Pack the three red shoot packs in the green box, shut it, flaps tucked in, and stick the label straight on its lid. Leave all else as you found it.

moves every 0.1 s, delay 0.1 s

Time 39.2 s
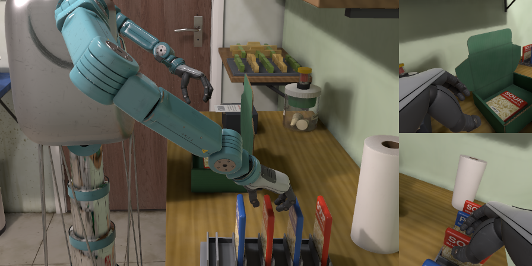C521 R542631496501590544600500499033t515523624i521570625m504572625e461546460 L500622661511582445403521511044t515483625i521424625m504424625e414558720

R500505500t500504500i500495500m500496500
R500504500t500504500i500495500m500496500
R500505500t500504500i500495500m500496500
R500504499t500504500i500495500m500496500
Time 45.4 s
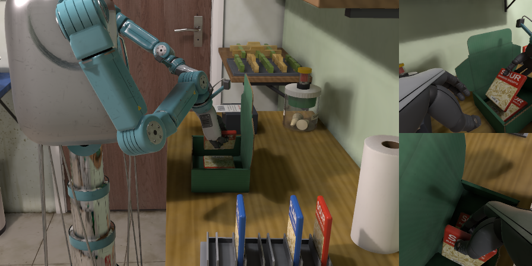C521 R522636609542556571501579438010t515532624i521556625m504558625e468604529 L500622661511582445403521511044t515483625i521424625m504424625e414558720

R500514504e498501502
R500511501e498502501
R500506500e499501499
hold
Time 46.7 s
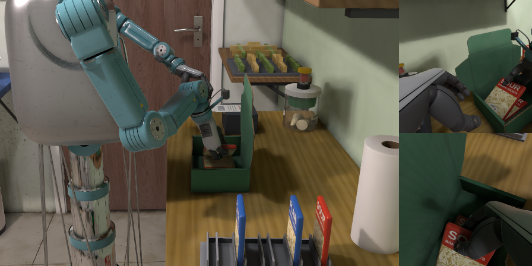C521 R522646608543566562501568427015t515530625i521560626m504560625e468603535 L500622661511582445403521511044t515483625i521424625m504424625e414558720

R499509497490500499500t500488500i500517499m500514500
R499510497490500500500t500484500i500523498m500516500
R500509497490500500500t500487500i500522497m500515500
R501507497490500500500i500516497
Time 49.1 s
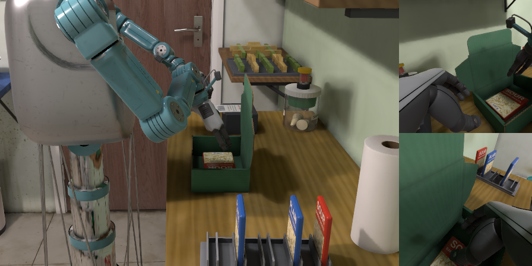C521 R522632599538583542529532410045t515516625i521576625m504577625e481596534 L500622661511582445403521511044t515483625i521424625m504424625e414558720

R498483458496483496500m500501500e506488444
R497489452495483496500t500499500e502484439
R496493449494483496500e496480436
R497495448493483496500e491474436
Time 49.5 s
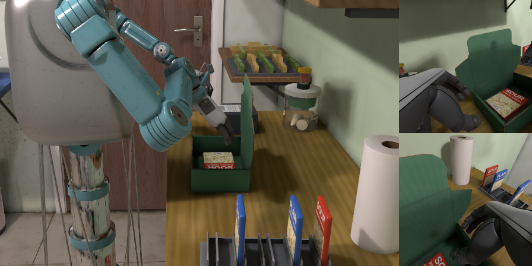C521 R521623582532583547553526419045t515517625i521577625m505576625e483591511 L500622661511582444403521511044t515483625i521424625m504424625e414558720

R502495447494484496500e487467436
R508496447494484496500e483460437
R515497447495483496500e480454442
R522497448495483497500e478450449
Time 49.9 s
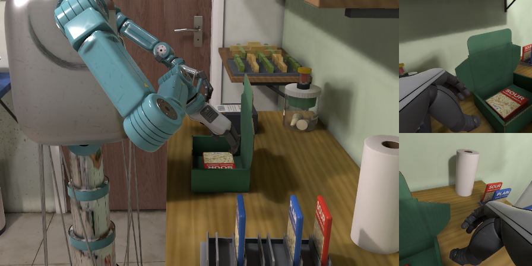C521 R521621560525585546572515433045t515516625i521577625m505577625e478577484 L500622661511582445403521511044t515483625i521424625m504424625e414558720

R530498450496484497500e480452461
R537500452497485498500
R540501454498485498500
R541501456498485498500
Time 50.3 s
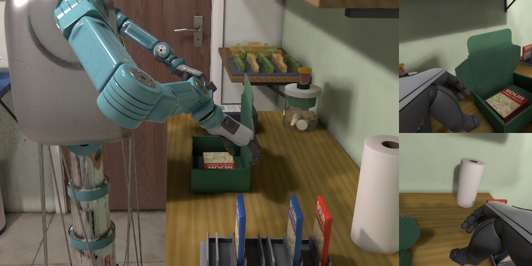C521 R533621539518587546587508451045t515516625i521577625m505577625e470558467 L500622661511582445403521511044t515483625i521424625m504424625e414557720

R542501457498485498500
R541501458498486498500
R536500462498488498500
R531500467498489498500
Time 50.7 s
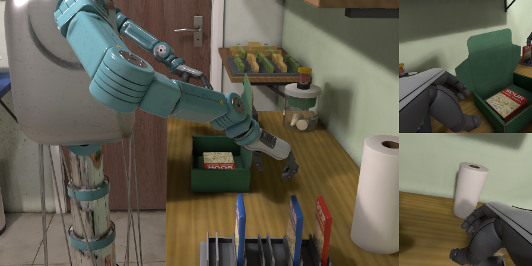C521 R550622520509588546596505471045t515516625i521577625m505577625e468551464 L500622661511582445403521511044t515483625i521424625m504424625e414557720

R529501470498490498500
R528501471498490499500
R528501471498490499500
R526501473499491498500
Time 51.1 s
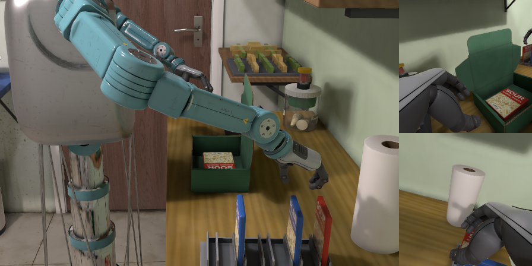C521 R563622506505589545599502486045t515516625i521577625m505577625e473551466 L500622661511582445403521511044t515483625i521424625m504424625e414557720

R522501477499492498500
R516501483499494499500
R508500492
R502500498499499500500
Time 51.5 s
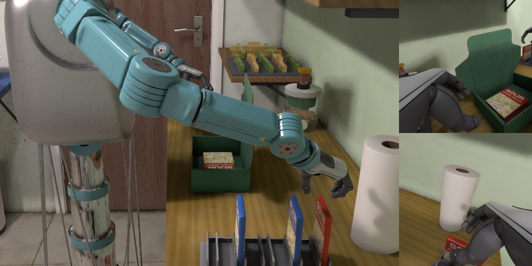C521 R571622497501590544600500496045t515516625i521577625m505577625e480556472 L500622661511582445403521511044t515483625i521424625m504424625e414557720

hold
hold
R500509500t500505500i500496500m500496500
R500518500t500506500i500495500m500495500
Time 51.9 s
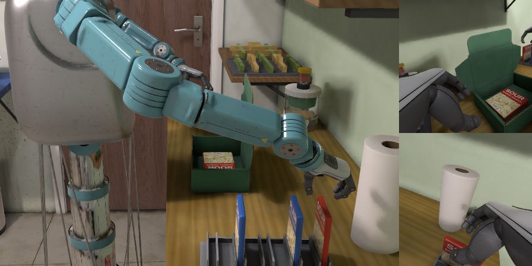C521 R573622496501590544600500498045t515516625i521577625m505577625e480556473 L500622661511582445403521511044t515483625i521424625m504424625e414557720

R500522501t500506500
R500522500t500505500i500495500m500495500
R500516500t500505500i500496500m500495500
R500509500t500505500i500496500
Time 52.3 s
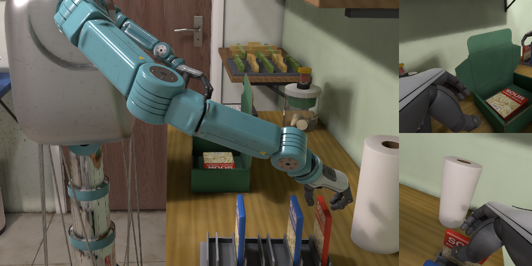C521 R573630496500590544600500498034t515523625i521571625m505571625e482561476 L500622661511582445403521511044t515483625i521424625m504424625e414557720

R500505500t500505500i500495500m500495500
R500505500t500505499m500495500
R500504500t500505499i500495500
R500504500t500505500i500495500m500495500
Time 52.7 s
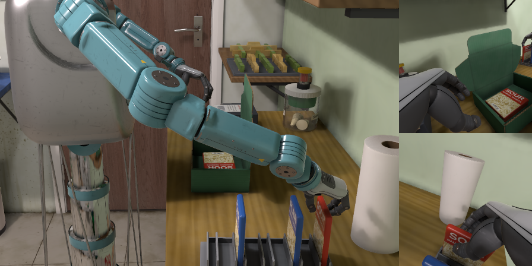C521 R573633496501590544600500498022t515528625i521566625m505565625e482563478 L500622661511582445403521511044t515483625i521424625m504424625e414557720

Ri500495500m500495500
Rt500503500i500495500
Rt500504500i500495500m499500500
Rt499500500i500497500
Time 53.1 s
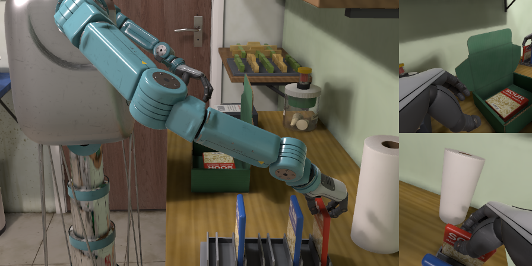C521 R573634496501590544600500498013t516532625i521560625m505560625e482564478 L500622661511582445403521511044t515483625i521424625m504424625e414557720

Rt500506498i500497499m500498499
Rt501512496i500493497m500495498
Rt502517494i499490496m500494498
hold
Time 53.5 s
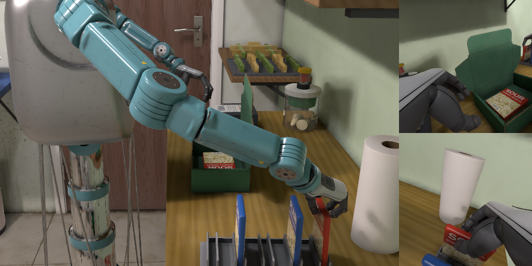C521 R573634496501590544600500498011t515534624i521559625m504560625e482564478 L500622661511582445403521511044t515483625i521424625m504424625e414557720

hold
hold
R500489499m501494498
R500478499e497484489
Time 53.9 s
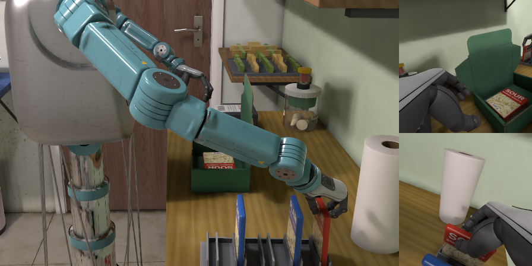C521 R573634496501590544600500498010t515534624i520559625m504560625e482564478 L500622661511582445403521511044t515483625i521424625m504424625e414557720

R500467499500500499500e495478485
R499460500e493477484
R497451500500500498500e488473481
R496444500501500497500e485472481
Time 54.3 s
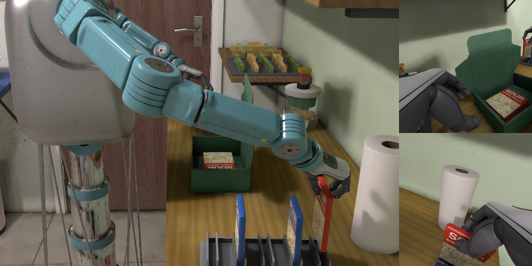C521 R573619496502590544600499498010t515534624i520559625m504559625e480556472 L500622661511582445403521511044t515483625i521424625m504424625e414557720

R495441500501500497500
R492444503501501498500
R483459514503506501500
R474477525505511505500
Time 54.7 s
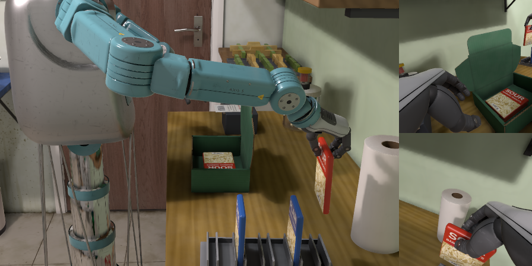C521 R570596497506589544600495496010t515534624i520559625m504559625e473545465 L500622661511582445403521511044t515483625i521424625m504424625e414557720

R468493532507514508500
R466501534508515510500
R466504534508515510500
R467504534508515510500
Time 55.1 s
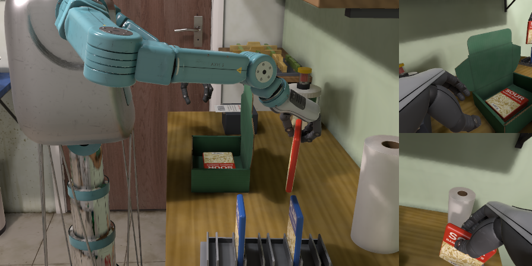C521 R556593510506586551597508476010t515534624i520559625m504559625e465539460 L500622661511582445403521511044t515483625i521424625m504424625e414557720

R467504534508515510500
R466504534507516510500
R466504534507516510500
R467504534508515510500
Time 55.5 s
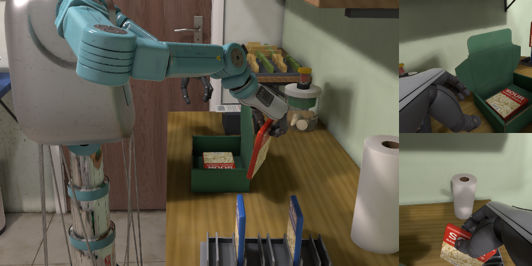C521 R542594525507581559587524457010t515534624i520559625m504559625e462538459 L500622661511582445403521511044t515483625i521424625m504424625e414557720

R470506535508515510500
R473508536507515509500
R477509538508515509500
R480512539508516509500e529518518
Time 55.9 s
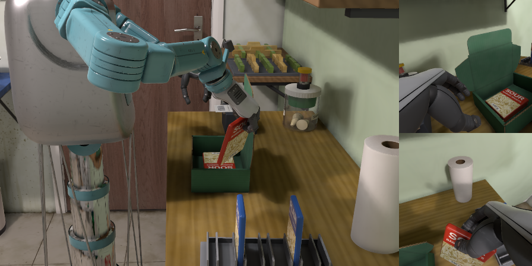C521 R530597538510576564573538444010t515534624i520559625m504559625e467542461 L500622661511582445403521511044t515483625i521424625m504424625e414557720

R484515540508516508500
R489516541508515507500
R492519543508515508500
R496521544508516507500
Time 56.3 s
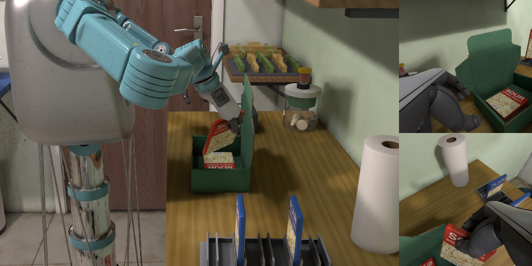C521 R523603558518569571552555434010t515534624i520559625m504559625e479552470 L500622661511583445403521511044t515483625i521424625m504424625e414557720

R497522545508516507500e521543542
R497522545509516507500e504561547
R497521545509516506500e487573553
R497522545508516506500e476570559
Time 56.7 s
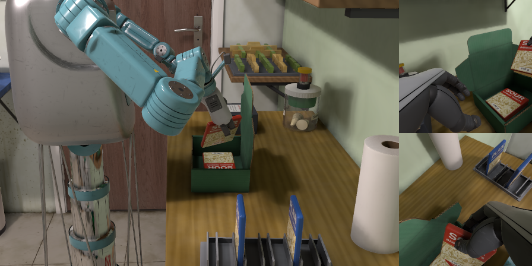C521 R523613578528562573529567432010t515534624i520559625m504559625e488571488 L500622661511583445403521511044t515483625i521424625m504424625e414558720

R497522545508517506500e471558562
R498521544508516506500e469546560
R498517536507513505500e472532550
R499513526505509503500e478520537
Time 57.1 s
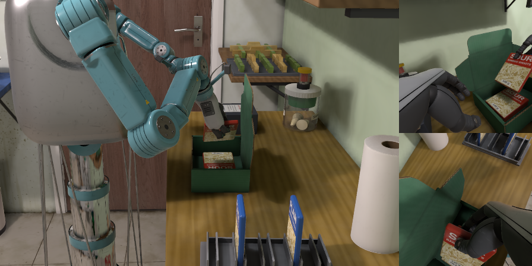C521 R522621594538557572509576435010t515534624i520559625m504559625e476597514 L500622661511582445403521511044t515483625i521424625m504424625e414557720

R499507514503505501500e487509520
hold
Rt502514496i500490496m500494497
R501499500500500500500
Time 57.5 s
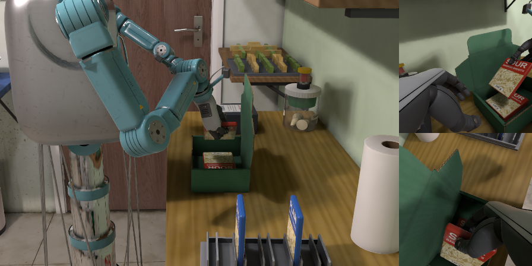C521 R522624601543555571501579438010t515534624i520559625m504559625e470602524 L500622661511582445403521511044t515483625i521424625m504424625e414557720

hold
R500501501
R499507504e493504505
R499514507e487508511
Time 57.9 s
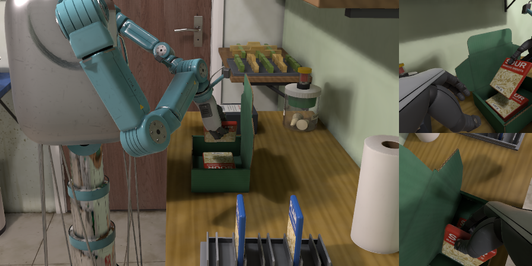C521 R522624601543555571501579438010t515533625i521558625m504559625e470602524 L500622661511582445403521511044t515483625i521424625m504424625e414557720

R498522512
R498526515
R498522512
R499516506
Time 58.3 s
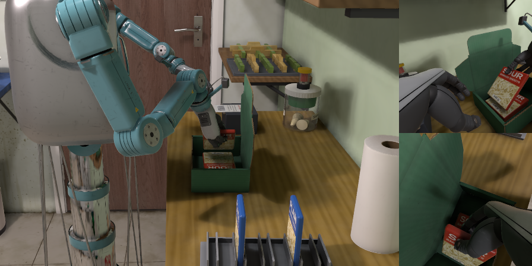C521 R521634607543556571501579438010t515533625i521558625m504559625e466604529 L500622661511582445403521511044t515483625i521424625m504424625e414558720

R499512502
R500510500t502516495
R500506500
R500503500
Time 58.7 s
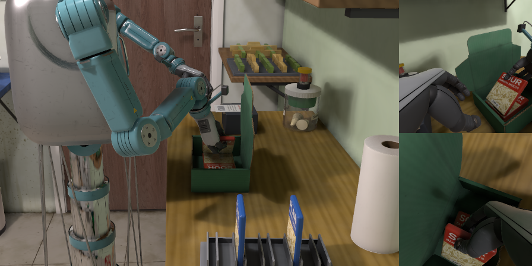C521 R521639608543555571501579438010t516534624i521558625m504559625e464605530 L500622661511582445403521511044t515483625i521424625m504424625e414558720

hold
hold
R500502499497500500500t501512497i500493498m500496499
R500504499493500500500t500504499i500498499m500499499
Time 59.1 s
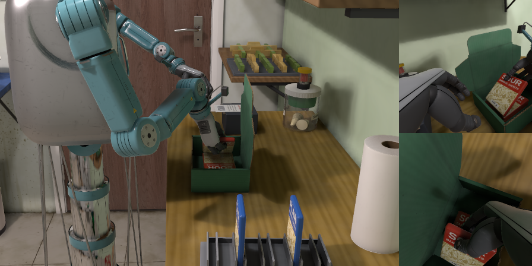C521 R521639608543556571501579438010t516534624i521558625m504559625e464605530 L500622661511582445403521511044t515483625i521424625m504424625e414558720

R500505499491500500500t500499500i500500499m500501500
R501507498490500500500t500498500i500500499
R501507497490500500500t500497500i500501500m500502500
R500508497490500500500t500497500i500501500m500503500e507496508
